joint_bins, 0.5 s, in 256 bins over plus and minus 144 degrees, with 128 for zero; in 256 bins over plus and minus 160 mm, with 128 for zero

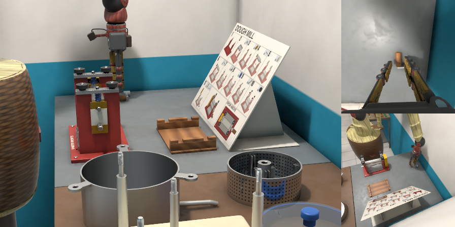R joints -38 29 35 86 0 31 43, 489 355 59, -1 -1 -100, 9 100 -1, 38. Torso joints 262. Camera 126 -1412 523, 28 91 -30, 95 -30 -1

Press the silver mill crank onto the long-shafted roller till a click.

128 129 128 127 128 127 128 74 128
